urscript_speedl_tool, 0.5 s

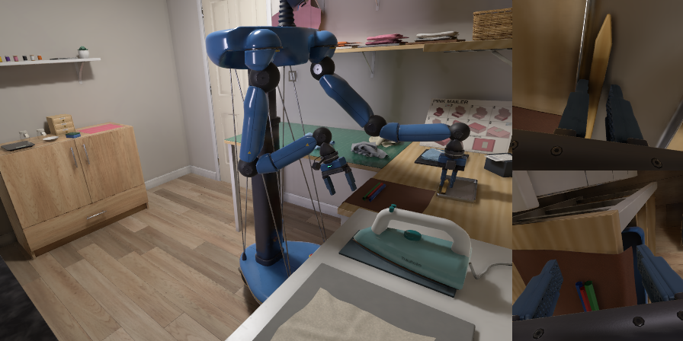R 312 517 1087, 33 90 -28, -68 43 59, 85. L 777 555 1176, -3 100 2, 81 3 -59, 23. Base. Camera 1380, -2 36 93, 100 6 0

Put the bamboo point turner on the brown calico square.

speedl(in_tool([0.000, 0.000, 0.000, 0.00, 0.00, 0.00]), a=5) # right
rq_move(24) # right
speedl(in_tool([0.000, 0.009, -0.001, 0.00, 0.00, 0.00]), a=5) # left
rq_move(192) # left
set_base([0.000, 0.000, 0.000])
